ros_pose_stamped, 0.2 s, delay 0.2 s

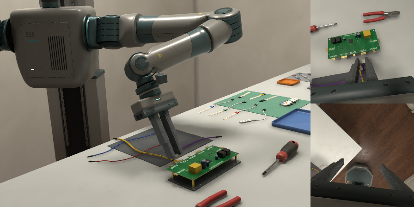R 651 30 292, 0 0 -100, 0 -100 0, 128. L 498 511 38, 29 40 -87, 79 -61 -1, 19. Camera 1461 633 473, -94 -17 -29, -16 99 -4
right_pose: {position: {x: 0.6514, y: 0.0299, z: 0.2923}, orientation: {x: 1.000, y: 0.000, z: -0.001, w: 0.001}}
right_gripper: {position: 0.1280}
left_pose: {position: {x: 0.4981, y: 0.5112, z: 0.0380}, orientation: {x: -0.869, y: -0.425, z: -0.224, w: 0.118}}
left_gripper: {position: 0.0193}

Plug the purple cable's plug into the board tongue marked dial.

right_pose: {position: {x: 0.6507, y: 0.0302, z: 0.2928}, orientation: {x: 1.000, y: 0.000, z: -0.001, w: 0.000}}
left_pose: {position: {x: 0.5129, y: 0.5172, z: 0.0372}, orientation: {x: -0.861, y: -0.441, z: -0.222, w: 0.122}}
left_gripper: {position: 0.0005}
